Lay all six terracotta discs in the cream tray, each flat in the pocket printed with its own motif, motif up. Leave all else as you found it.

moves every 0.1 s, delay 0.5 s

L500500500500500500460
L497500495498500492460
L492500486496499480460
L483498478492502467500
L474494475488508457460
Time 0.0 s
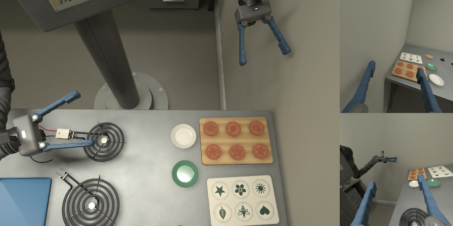C571 R441649300593507536535513407124e346684341 L570656349526529408403505475124e517667478

L472491479488513460476
L476490485491516471500
L482490490494518481500
L484490489496519489500e599392506
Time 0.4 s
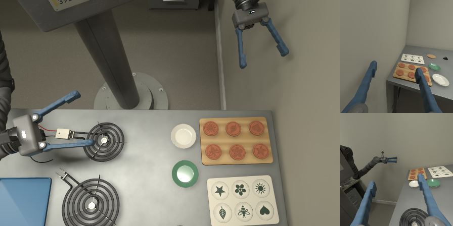C571 R441649300593507536535513407124e346684341 L567656345530520407406523475089e512670476

L484488482497522502500e596392481
L483484475497524514500
L486486472496521524500
L494494476493511533500e542466454
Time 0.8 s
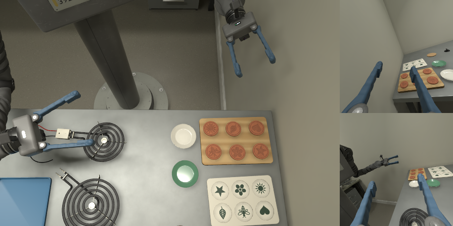C571 R441649300593507536535513407124e346684341 L560653339520500402417554483081e518663482

L507503483492497536500e520499470
L517513490496483531500e496533492
L520520493500475524500e478558506
L516525492505473518500e474562505
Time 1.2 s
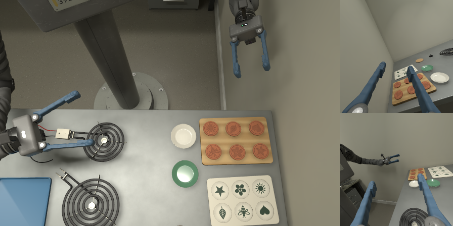C571 R441649300593507536535513407124e346684341 L555649334495496400414550503065e551626479

L513528490508474515500e483551493
L513533487511475514500
L516538485514474515500
L519543482518473517500
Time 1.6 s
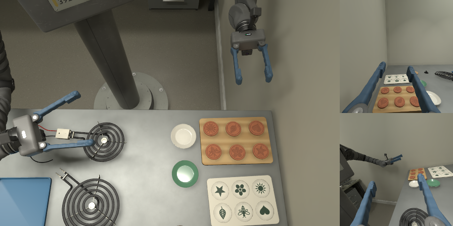C571 R441649300593507536535513407124e346684341 L558651327508488401401511491065e559627469

L519547478522472518500
L519550474526472521500
L519553470530473524500
L517550470531476525500
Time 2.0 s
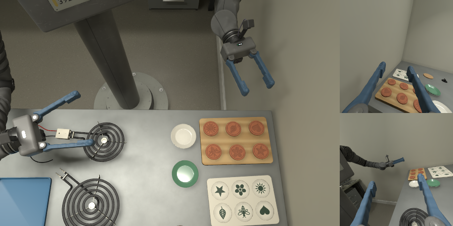C571 R441649300593507536535513407124e346684341 L564661323539501408408496461065e554644464

L513543473529481524500
L510532479523486520500
L507521486516490515500
L504513492510494510500
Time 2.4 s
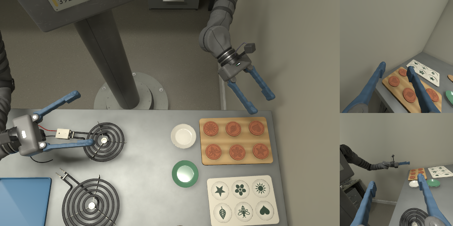C571 R441649300593507536535513407124e346684341 L572678315563535431428492431065e550663441

hold
hold
hold
hold
